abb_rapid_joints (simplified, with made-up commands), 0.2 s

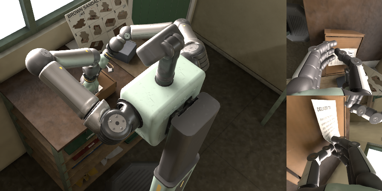R joints 59 47 -78 98 -40 11 50, 542 -38 948, 11 78 -62, 8 61 79, 0, tips 0 -7 144, 23 2 145, 0 7 147, -23 -1 145. L joints 111 12 -123 117 -58 -4 11, 456 43 970, 17 0 -98, 98 0 17, 0, tips 0 9 145, 23 -2 146, 0 -6 147, -23 -2 146. Torso joints 811. Base. Camera -338 644 2348, 35 -47 -81, -73 -68 8
T_ROB_R: MoveAbsJ [59.2,46.6,-78.1,97.9,-40.2,10.7,50.3], v10, fine, tool0;
T_ROB_R: g_MoveTo 0.0;
T_ROB_R: Set_thumb [0.0,-7.1,144.4];
T_ROB_R: Set_index [23.0,1.9,145.5];
T_ROB_R: Set_middle [0.0,7.2,147.0];
T_ROB_R: Set_ring [-23.0,-0.5,144.6];
T_ROB_L: MoveAbsJ [110.6,11.6,-122.9,116.7,-57.9,-4.0,10.7], v10, fine, tool0;
T_ROB_L: g_MoveTo 0.0;
T_ROB_L: Set_thumb [0.0,8.7,144.8];
T_ROB_L: Set_index [23.0,-2.3,145.8];
T_ROB_L: Set_middle [0.0,-5.7,147.0];
T_ROB_L: Set_ring [-23.0,-2.3,146.2];
Set_torso [811.3];
Set_base [0.0,0.0,0.0];

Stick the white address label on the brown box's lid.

T_ROB_R: MoveAbsJ [59.2,46.6,-78.1,97.9,-40.3,10.7,50.3], v10, fine, tool0;
T_ROB_R: Set_thumb [0.0,-2.1,142.1];
T_ROB_R: Set_index [23.0,-0.2,144.6];
T_ROB_R: Set_middle [0.0,-0.4,143.9];
T_ROB_R: Set_ring [-23.0,-0.2,144.6];
T_ROB_L: MoveAbsJ [110.6,11.7,-123.0,116.7,-57.9,-4.0,10.7], v10, fine, tool0;
T_ROB_L: Set_thumb [0.0,6.3,143.3];
T_ROB_L: Set_index [23.0,-2.0,145.6];
T_ROB_L: Set_middle [0.0,-2.2,145.7];
T_ROB_L: Set_ring [-23.0,-1.9,146.1];
